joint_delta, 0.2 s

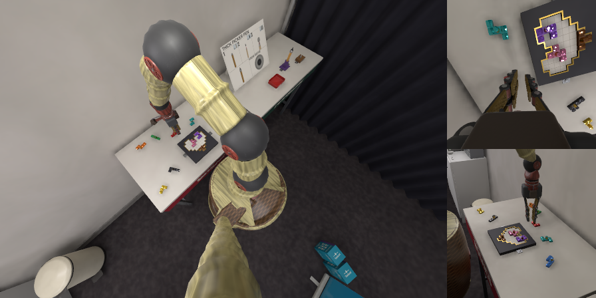R joints -6 16 34 99 0 31 109, 538 54 68, -1 0 -100, -98 21 1, 17. Torso joints 246. Camera 19 154 892, 26 -25 -93, -69 -73 0

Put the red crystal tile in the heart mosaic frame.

R496532494465502505502500
